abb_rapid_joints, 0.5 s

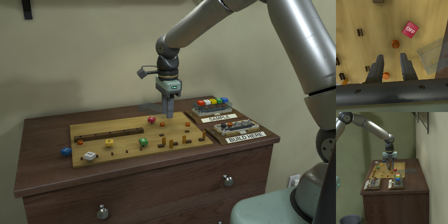R joints -11 32 14 96 -9 54 -62, 542 195 60, 0 -1 -100, 100 2 0, 29. Torso joints 564. Base. Camera -296 517 433, 86 -33 -38, -35 -94 2
MoveAbsJ [-11.2,32.0,13.8,95.7,-9.5,53.9,-62.5], vmax, fine, tool0;
g_MoveTo 29.3;
Set_torso [564.2];
Set_base [0.0,0.0,0.0];

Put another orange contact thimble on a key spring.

MoveAbsJ [-12.4,33.8,14.0,93.0,-9.6,54.5,-61.4], vmax, fine, tool0;
